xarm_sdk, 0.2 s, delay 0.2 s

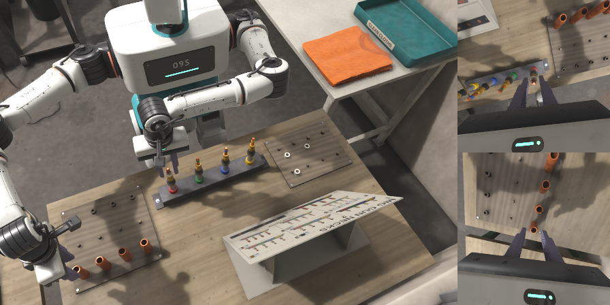R 521 -433 106, 0 0 -100, 99 14 0, 42. L 368 -122 162, 0 0 -100, -8 -100 0, 29. Base. Camera 831 -149 991, -47 22 -85, 37 93 3
right.set_servo_cartesian([520.6, -433.0, 106.0, -179.9, 0.0, 97.9])
right.set_gripper_position(278)
left.set_servo_cartesian([367.6, -122.3, 162.0, 179.8, 0.0, -4.6])
left.set_gripper_position(195)
base.move(0.0, 0.0, 0.0)

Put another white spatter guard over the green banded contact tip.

right.set_servo_cartesian([520.5, -433.0, 106.0, -179.9, 0.0, 97.9])
left.set_servo_cartesian([367.9, -96.5, 232.6, 179.8, 0.0, -4.6])
